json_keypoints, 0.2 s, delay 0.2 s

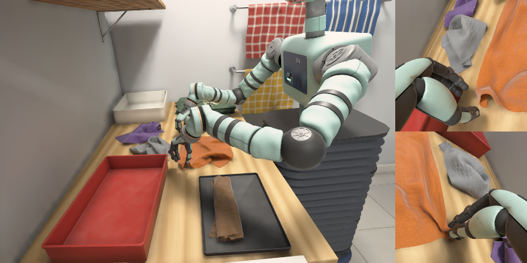R 547 -123 806, 5 -1 -100, 82 57 4, 0, tips 13 35 106, 19 43 106, 3 38 105. L 550 149 829, 0 0 -100, -80 60 0, 28, tips 13 -19 105, 18 -59 105, 4 -60 105. Base. Camera 522 838 1258, -4 -90 -43, -100 7 -5
{"right": {"points": [540.8, -122.4, 925.7, 539.2, -129.1, 805.5, 555.6, -117.7, 806.3], "thumb": [13.1, 35.3, 105.7], "index": [19.0, 43.5, 105.9], "middle": [2.8, 38.4, 105.2]}, "left": {"points": [550.2, 149.5, 949.3, 530.8, 163.4, 829.3, 569.0, 134.8, 829.3], "thumb": [13.0, -19.3, 104.5], "index": [17.7, -59.4, 105.3], "middle": [3.5, -59.9, 105.4]}, "base": [0.0, 0.0, 0.000]}

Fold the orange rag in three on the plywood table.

{"right": {"points": [540.9, -122.6, 925.6, 539.3, -129.3, 805.4, 555.6, -117.8, 806.2], "thumb": [16.1, 68.4, 89.5], "index": [14.9, 22.5, 94.9], "middle": [4.7, 29.6, 99.4]}, "left": {"points": [548.0, 148.5, 939.6, 525.8, 156.9, 819.6, 570.3, 139.7, 819.7], "thumb": [12.9, -19.5, 104.5], "index": [17.7, -59.3, 105.3], "middle": [3.5, -59.8, 105.4]}}
